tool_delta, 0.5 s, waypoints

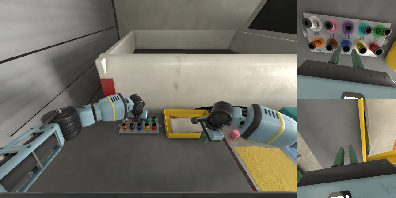R 295 507 271, 0 100 -1, 0 1 100, 15. L -65 567 417, 0 100 8, 99 1 -13, 33. Base. Head 0 40. Camera 635, 0 64 77, 100 0 0

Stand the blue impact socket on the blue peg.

R500500500500500500500 L502499470500500500500 B500500500 E500500
